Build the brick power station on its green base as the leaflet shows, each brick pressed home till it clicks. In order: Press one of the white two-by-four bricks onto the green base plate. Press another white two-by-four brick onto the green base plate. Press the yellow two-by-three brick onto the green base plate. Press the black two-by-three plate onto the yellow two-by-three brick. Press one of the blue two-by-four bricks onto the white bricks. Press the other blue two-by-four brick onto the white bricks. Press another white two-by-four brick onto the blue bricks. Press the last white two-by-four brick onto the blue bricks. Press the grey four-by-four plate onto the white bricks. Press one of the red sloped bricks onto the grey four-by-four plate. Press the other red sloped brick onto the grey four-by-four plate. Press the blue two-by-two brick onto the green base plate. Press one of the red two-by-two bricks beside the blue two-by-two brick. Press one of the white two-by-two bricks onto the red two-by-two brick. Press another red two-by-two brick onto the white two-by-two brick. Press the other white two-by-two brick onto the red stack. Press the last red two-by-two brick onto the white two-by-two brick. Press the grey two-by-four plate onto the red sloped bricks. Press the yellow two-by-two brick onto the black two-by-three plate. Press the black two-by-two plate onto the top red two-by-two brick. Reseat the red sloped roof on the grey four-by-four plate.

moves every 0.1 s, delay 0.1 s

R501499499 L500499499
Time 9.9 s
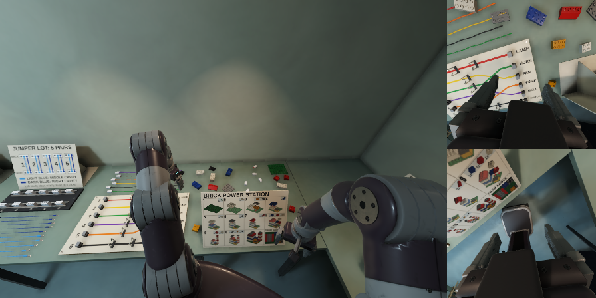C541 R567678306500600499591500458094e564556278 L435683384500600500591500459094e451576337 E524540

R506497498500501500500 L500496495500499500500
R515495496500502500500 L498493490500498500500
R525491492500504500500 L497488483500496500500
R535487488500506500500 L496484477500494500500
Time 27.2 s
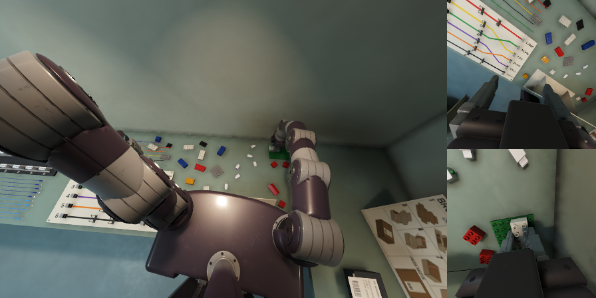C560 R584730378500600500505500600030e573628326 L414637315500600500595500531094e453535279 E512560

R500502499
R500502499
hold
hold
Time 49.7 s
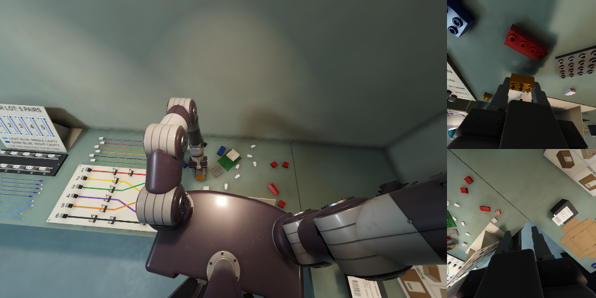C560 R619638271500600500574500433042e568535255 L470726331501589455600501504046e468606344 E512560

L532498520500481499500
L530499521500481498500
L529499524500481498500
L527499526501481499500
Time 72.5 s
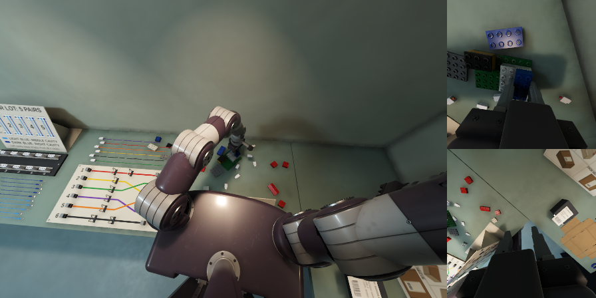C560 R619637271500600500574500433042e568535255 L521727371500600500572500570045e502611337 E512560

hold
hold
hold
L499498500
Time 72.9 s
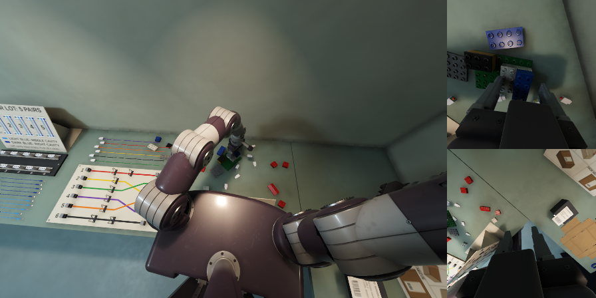C560 R619637271500600500574500433042e568535255 L521727370500600500572500570078e502611337 E512560

L499490500
L497482500
L488481502500497500500
L477483505500493500500
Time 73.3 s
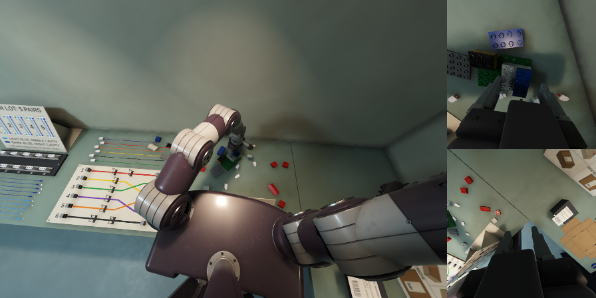C560 R619638271500600500574500433042e568535255 L520723370500600500572500570078e501607337 E512560

L468490508500489500500
L464498510500488500500
L466505510500489500500
L470508508500490500500
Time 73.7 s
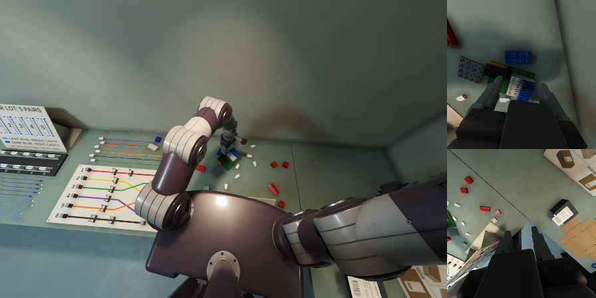C560 R619637271500600500574500433042e568535255 L506719375500600500559500580078e491603341 E512560

L481508504500493500500
L491507502
L496504500
L499501499
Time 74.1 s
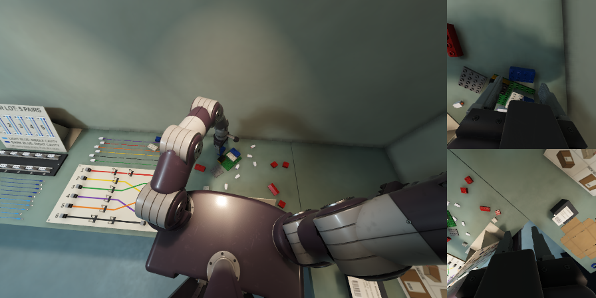C560 R619637271500600500574500433042e568535255 L500723377500600500552500585078e488605342 E512560

hold
hold
hold
L499508500500498500500
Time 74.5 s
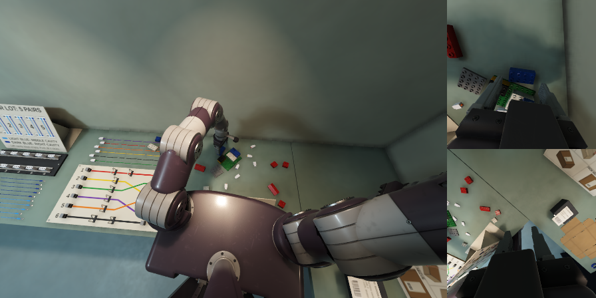C560 R619637271500600500574500433042e568535255 L499723377500600500553500585078e488606342 E512560

L499516500500496500500
L500518500
L500516500
L499511500
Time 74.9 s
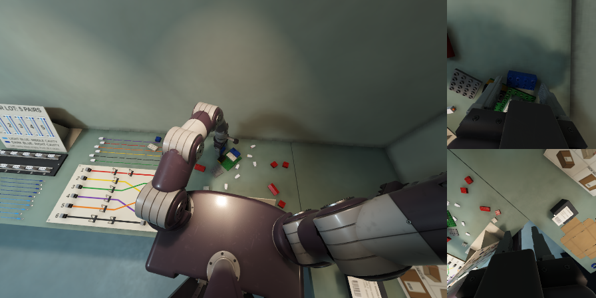C560 R619637271500600500574500433042e568535255 L500730377500600500549500587078e488611343 E512560

L499506500
hold
hold
hold
L499499499500500500460
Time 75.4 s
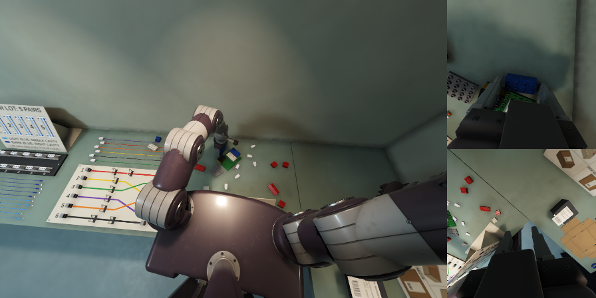C560 R619637271500600500574500433042e568535255 L499732377500600500550500587078e488615343 E512560

L499499499500500500460
L500499499500500500460
L500499499500500500490
L499494499500500500490
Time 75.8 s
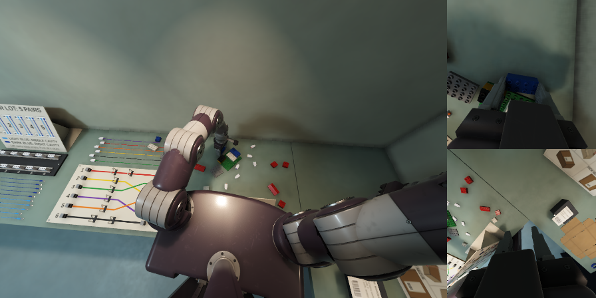C560 R619637271500600500574500433042e568535255 L500732377500600500550500587062e488615343 E512560

L499484499500500500490
L500476498500505500500
L502471494500514500500
L502474489500522500500
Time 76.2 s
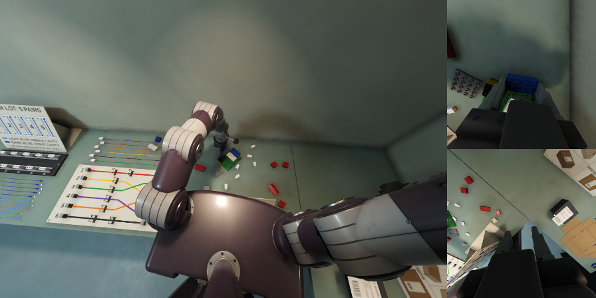C560 R619637271500600500574500433042e568535255 L500725376500600500555500584062e488605342 E512560

L500483485499528500500
L499491482499532500500
L497495479499533500500
L496496478500532500500
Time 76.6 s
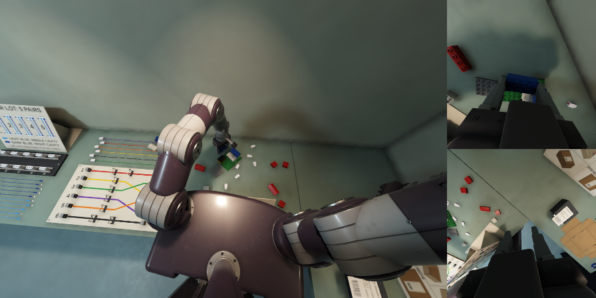C560 R619638271500600500574500433042e568535255 L500718370500600500585500552062e489598340 E512560

L497497479500532500500
L498498480499532500500
L500498482499532500500
L503499486500532500500
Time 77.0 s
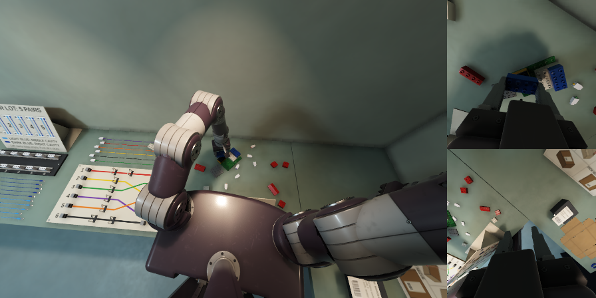C560 R619637271500600500574500433042e568535255 L499717361500600500600500505062e490594337 E512560

L507500490500532500500
L513501497500532500500
L519502503500532500500
L523505508500529500500
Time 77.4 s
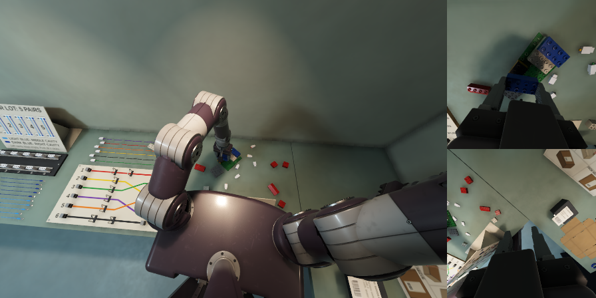C560 R619637271500600500574500433042e568535255 L503718358500600500593500462062e493594336 E512560

L525508512500525500500
L520510512500518499500
L511510507501509499500
L503507502501503499500
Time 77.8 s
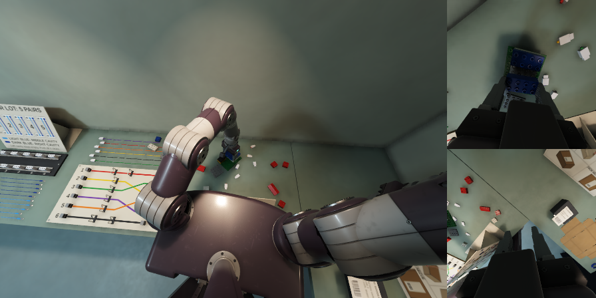C560 R619638271500600500574500433042e568535255 L513722363500600499571500429062e499602336 E512560

hold
hold
hold
hold
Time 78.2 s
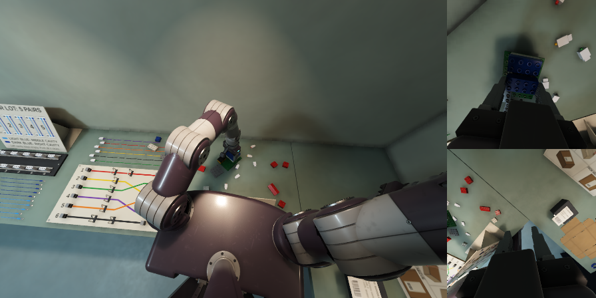C560 R619637271500600500574500433042e568535255 L514723363500600500570500428062e499603336 E512560

hold
hold
hold
hold
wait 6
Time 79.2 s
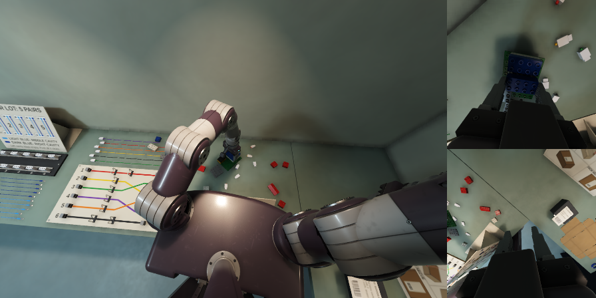C560 R619638271500600500574500433042e568535255 L514723363500600500570500429062e499603336 E512560

L501500502500501500500
L502501504
L501502502
L500502500
